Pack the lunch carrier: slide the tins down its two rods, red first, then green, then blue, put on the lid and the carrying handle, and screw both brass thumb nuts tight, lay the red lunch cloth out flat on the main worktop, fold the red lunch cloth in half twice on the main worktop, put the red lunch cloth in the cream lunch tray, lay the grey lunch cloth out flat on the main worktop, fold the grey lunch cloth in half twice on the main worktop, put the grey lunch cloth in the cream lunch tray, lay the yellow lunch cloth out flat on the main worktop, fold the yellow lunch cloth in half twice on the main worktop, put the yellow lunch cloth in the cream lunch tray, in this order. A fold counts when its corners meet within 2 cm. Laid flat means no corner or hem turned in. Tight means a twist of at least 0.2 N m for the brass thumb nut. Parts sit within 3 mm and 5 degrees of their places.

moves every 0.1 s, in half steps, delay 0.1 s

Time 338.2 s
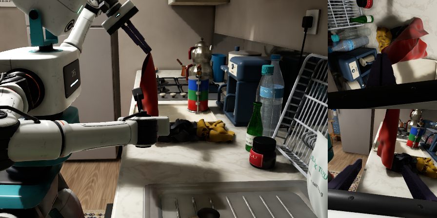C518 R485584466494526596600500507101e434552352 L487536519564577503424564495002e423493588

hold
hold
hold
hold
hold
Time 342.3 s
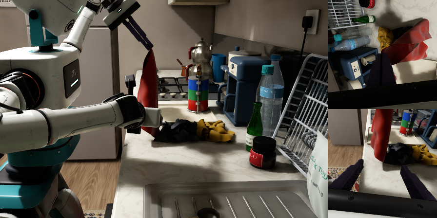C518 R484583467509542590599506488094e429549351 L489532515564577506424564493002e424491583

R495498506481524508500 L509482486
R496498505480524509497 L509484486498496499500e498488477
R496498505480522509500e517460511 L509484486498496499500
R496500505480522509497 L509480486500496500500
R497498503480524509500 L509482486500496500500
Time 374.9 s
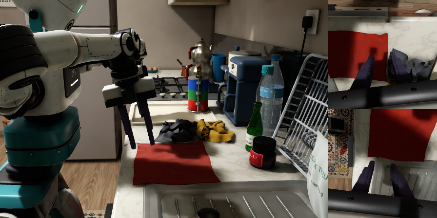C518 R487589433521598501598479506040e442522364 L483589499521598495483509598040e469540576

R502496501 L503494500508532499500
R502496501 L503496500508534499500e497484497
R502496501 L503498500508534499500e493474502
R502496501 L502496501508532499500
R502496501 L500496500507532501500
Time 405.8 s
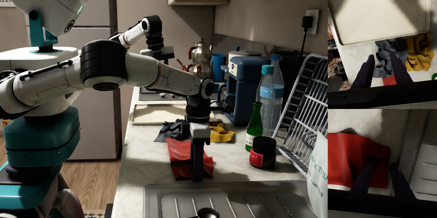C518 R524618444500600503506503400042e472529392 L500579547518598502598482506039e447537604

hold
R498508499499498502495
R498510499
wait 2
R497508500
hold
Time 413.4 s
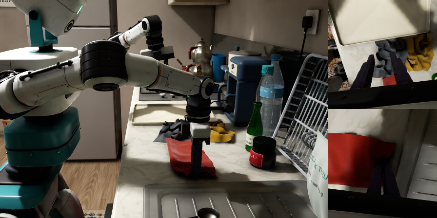C518 R524618444500600503506503400006e472529392 L500579547518598501598482506039e447537604

hold
hold
R500508497
hold
hold
R500510497
hold
hold
hold
R500508497
hold
hold
R500510497
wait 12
R500502500500500500500
hold
hold
R500502500
R500500500
hold
hold
hold
R500502500500500500507
hold
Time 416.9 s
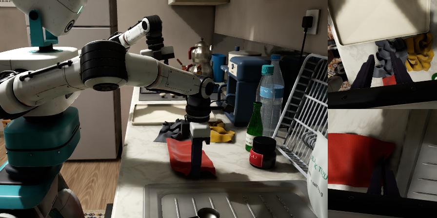C518 R524618444500600503506503400005e472529392 L500579547518598502598482506039e447537604

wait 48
R500500500500500500494
R500500500500500500494
R500500500500500500494
hold
R500500500500500500494
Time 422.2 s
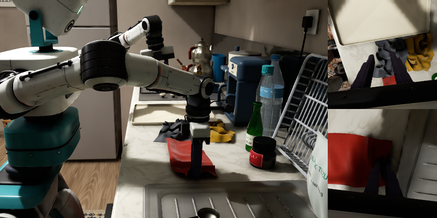C518 R524618444500600503506503400011e472529392 L500579547518598502598482506039e447537604

hold
hold
hold
R500502500500500500490
hold
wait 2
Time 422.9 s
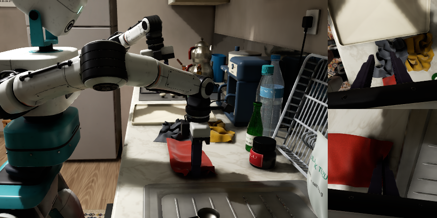C518 R524618444500600503506503400004e472529392 L500579547518598502598482506039e447537604

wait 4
R500498500
R500492500497500500500
R499480504496500502500
R500468510496498502500
R499464514496498499500
R499466514
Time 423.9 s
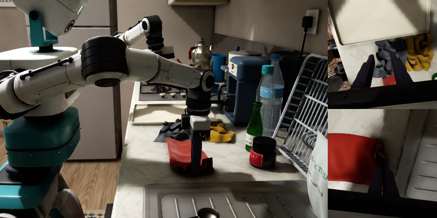C518 R524613446499600501507501400004e472528394 L500579547518598502598482506039e447537604

R499468517
R499468520
R498468524
R497470526
R499472527
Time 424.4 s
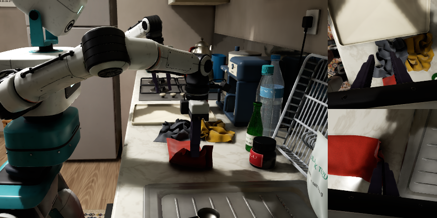C518 R523604451500600500507500400004e472523397 L500579547518598502598482506039e447537604

R499474530
R499478530
R498480532
R499482533
R498486534
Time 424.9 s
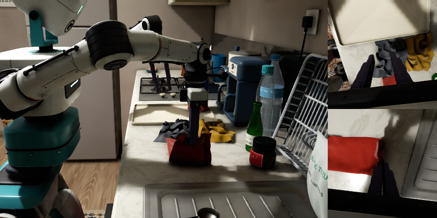C518 R523597460500600500507500400004e473521403 L500579547518598502598482506039e447537604

R498488534
R497490536
R497490539
R497492539
R498494537
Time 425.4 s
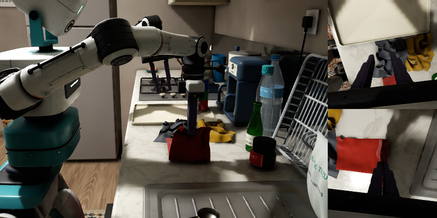C518 R522594470500600500507500400004e474520411 L500579547518598502598482506039e447537604

R498496537
R498500537e502496535
R498506537
R499510536
R499516533
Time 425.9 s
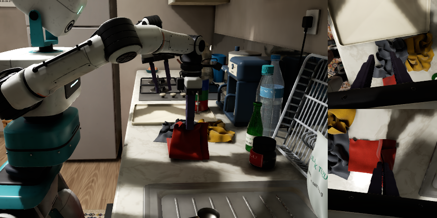C518 R521595480500600500507500400004e475519420 L500579547518598502598482506039e447537604

R499514527
R498512519
R500506510
R500502503
hold
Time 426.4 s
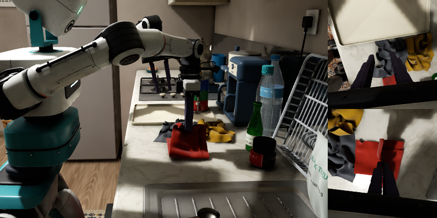C518 R521597485500600500507500400004e476521425 L500579547518598502598482506039e447537604

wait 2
R499504504497500500500
R500508510
R499514517497500500500
R496516520497500500500
R496518520496500499500
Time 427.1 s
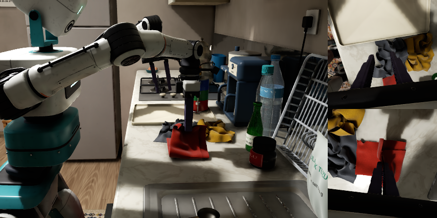C518 R521599487499600498507499400004e477522428 L500579547518598502598482506039e447537604

R495520522
R497520523497500497500
R498518522
R496518520497500500500
R495520519496500499500
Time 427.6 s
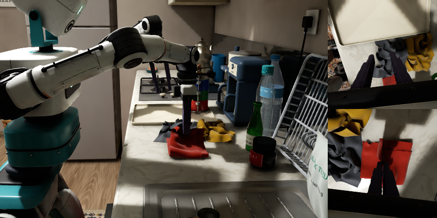C518 R520604493500600495507495400004e477525435 L500579547518598502598482506039e447537604

R496520520496500499500
R498520519496500499500
R496522517496500499500
R496522517496500499500
R498522519
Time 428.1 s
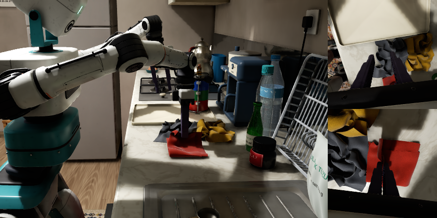C518 R519610498500600491506491401004e477529443 L500579547518598502598482506039e447537604

R498522519497500500500
R499518514
R500512510
R501506506
hold
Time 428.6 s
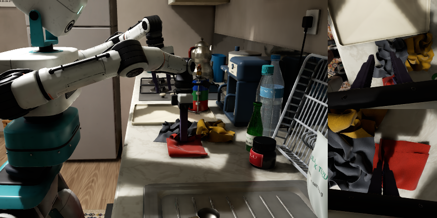C518 R518615503501599489506489401004e477533448 L500579547518598502598482506039e447537604

R500500500
hold
hold
R500500500500500500522
hold
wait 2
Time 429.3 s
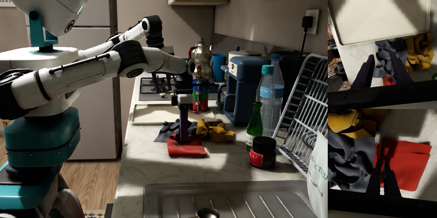C518 R518615503501599489506489401019e477533448 L500579547518598502598482506039e447537604

hold
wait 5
R500498500
R500490500
R500478500
R500466500
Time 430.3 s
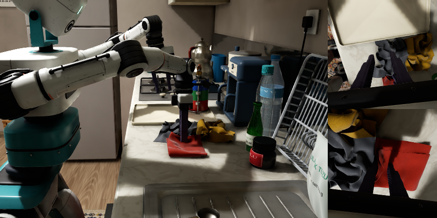C518 R518614503501599489506489401026e477533448 L500579547518598502598482506039e447537604

R500460500500500500504
R503460497503500500500
R502462491504500501507
R500462484506500502500
R499464479507500501503
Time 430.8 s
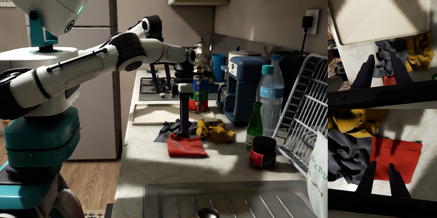C518 R518604502501600491506491401033e476528446 L500579547518598502598482506039e447537604

R501466473507500501500
R501468467504500501503
R502470460504500501500
R503474458506500502500
R502480463504500501500
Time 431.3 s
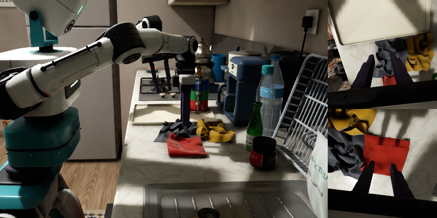C518 R519595494500600497507497400039e476522434 L500579547518598501598482506039e447537604

R501486473503500500500
R501492486
hold
hold
hold
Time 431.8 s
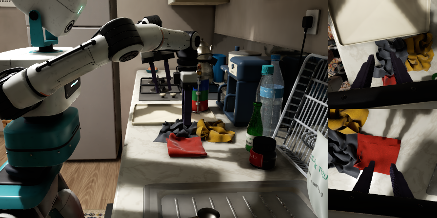C518 R519592488500600500506500400039e476519427 L500579547518598501598482506039e447537604

R498504512
R497508526500500500497e500500526
R496514540
R495518547
R493524546500500500495
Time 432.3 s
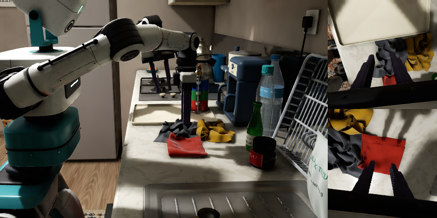C518 R519593493500600499506499400038e476520432 L500579547518598502598482506039e447536604

R494526542500500500494
R497530536
R499532527500502500497
R498532519
R498534512
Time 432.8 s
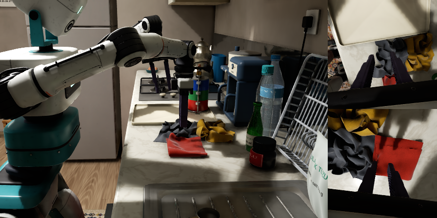C518 R517601503499600499506499400027e476525442 L500579547518598502598482506039e447537604

R501536506
R500538503
R499532502
R500524500
R498514499
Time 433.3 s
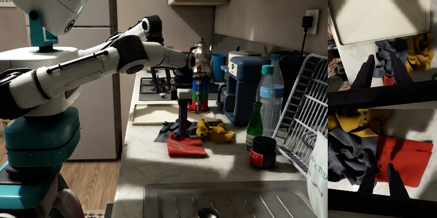C518 R517610505500600499506499400027e478530443 L500579547518598502598482506039e447537604

hold
hold
hold
hold
R501506498
R501514498503498500500
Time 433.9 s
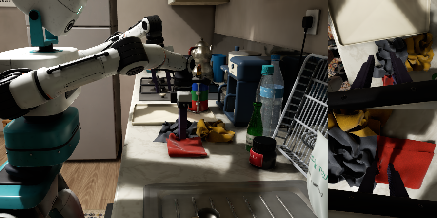C518 R517612505500600499506499400027e478531443 L500579547518598502598482506039e447537604

R500518500
R500514500500500500500
R500508500
hold
hold
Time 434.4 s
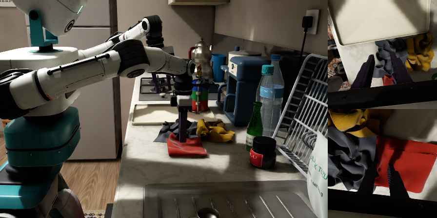C518 R517615505500600500506500400027e479532442 L500579547518598502598482506039e447537604

R499502502500500500492
R499504504500500500486
R499502507
R499500507500500500475
R499500507
R501500508
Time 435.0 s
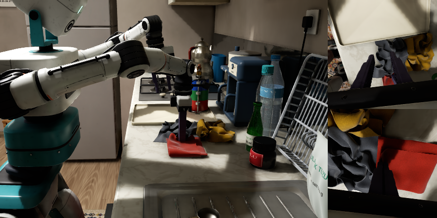C518 R517616506500600500506500400002e478533443 L500579547518598502598482506039e447537604

R501500506
hold
hold
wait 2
R500500497
R498500493
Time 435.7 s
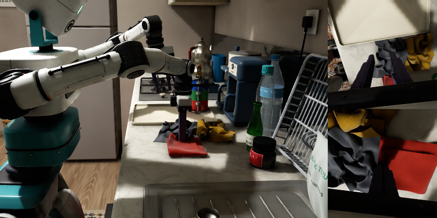C518 R517616507500600500506500400002e478533444 L500579547518598502598482506039e447537604

R498500490
R499500492
R498502493
R498500490
R498500490
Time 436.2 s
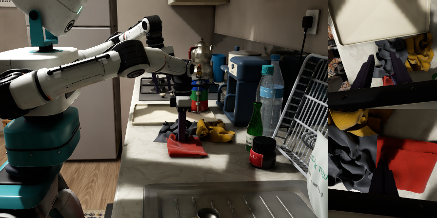C518 R516616505500600500506500400002e479532442 L500579547518598502598482506039e447537604

R499500492
hold
hold
hold
R500496500
R500490500
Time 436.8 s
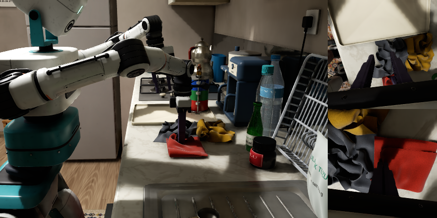C518 R516616504500600500506500400002e479532440 L500579547518598502598482506039e447537604

R503488500
R507490501
R512494502
R514498501
R514502501
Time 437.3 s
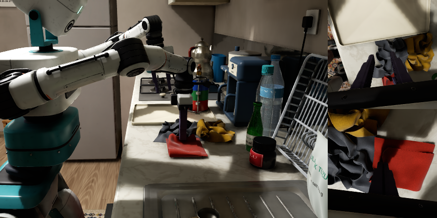C518 R518614504500600500506500400002e479531441 L500579547518598502598482506039e447537604

R512504502
R509504502
R509502502
R504502501
hold
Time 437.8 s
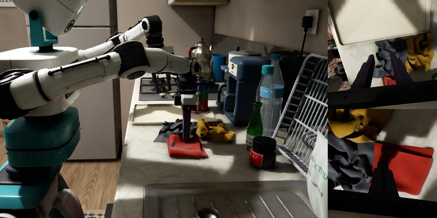C518 R521614504500600500506500400002e479534443 L500579547518598502598482506039e447537604

hold
hold
R502500504
R504500508
R501500511
R501500511
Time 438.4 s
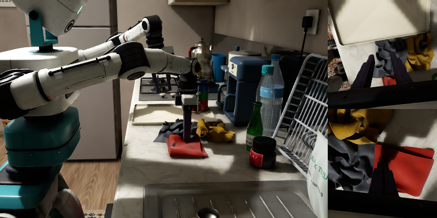C518 R521614505500600500506500400002e479534444 L500579547518598502598482506039e447537604

hold
R499500504500500500520
hold
R500500500
hold
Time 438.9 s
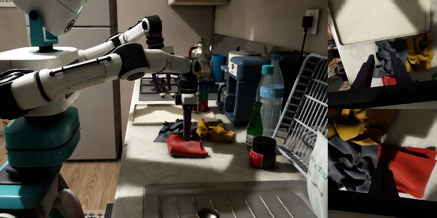C518 R521614507500600500506500400002e478535446 L500579547518598502598482506039e447537604

hold
hold
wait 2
R500498500
R500490500
R500478500500500500508
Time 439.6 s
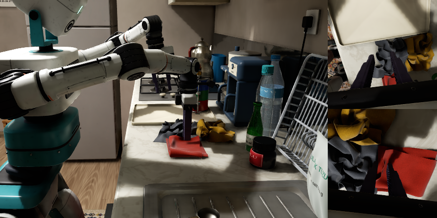C518 R521614506500600500506500400022e478535446 L500579547518598502598482506039e447537604

R496472499
R490472500500500500510
R486478501
R485486503
hold
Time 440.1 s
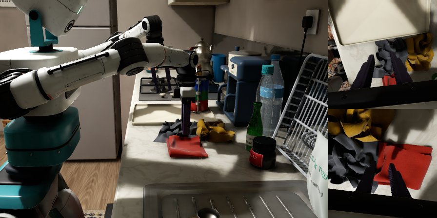C518 R519608507500600500506500400032e477531445 L500579547518598502598482506039e447537604

hold
hold
R509510502493500499504
R519520502486500499500
R519526505
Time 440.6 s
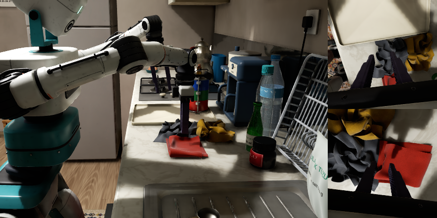C518 R519608507500600498506498400032e477531447 L500579547518598502598482506039e447537604

R516528503496500499500
R510526498
R503524500
R502518501
R500512500
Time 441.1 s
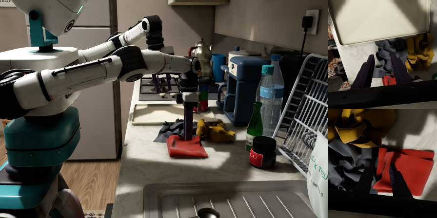C518 R522615507500600493506493400036e476538453 L500579547518598502598482506039e447537604

hold
hold
hold
R500500500500500500492
hold
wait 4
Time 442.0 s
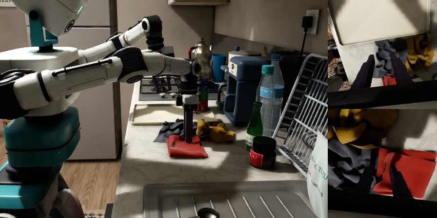C518 R522616507500600493506493400036e477538453 L500579547518598502598482506039e447537604

hold
hold
R500500500500500500493
hold
hold
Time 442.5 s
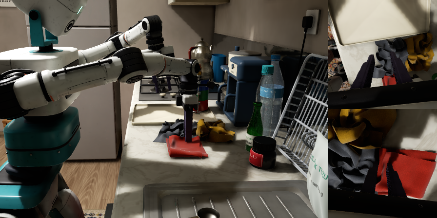C518 R522616507500600493506493400021e477538453 L500579547518598502598482506039e447537604

hold
R500502500500500500491
hold
hold
hold
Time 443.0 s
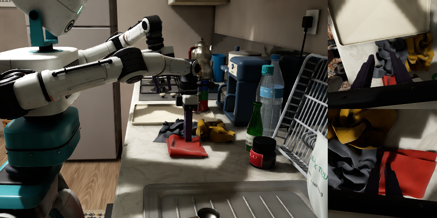C518 R522617507500600493506493400012e477538453 L500579547518598502598482506039e447537604

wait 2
R501500498500500500494
R501500498500500500494
R501500498500500500494
R500500500
R500500500500500500495
R500500500500500500495
hold
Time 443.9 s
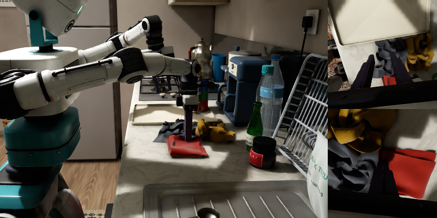C518 R523617507500600493506493400002e477538453 L500579547518598502598482506039e447537604

hold
hold
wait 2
R500500497
R499502492
R499502489
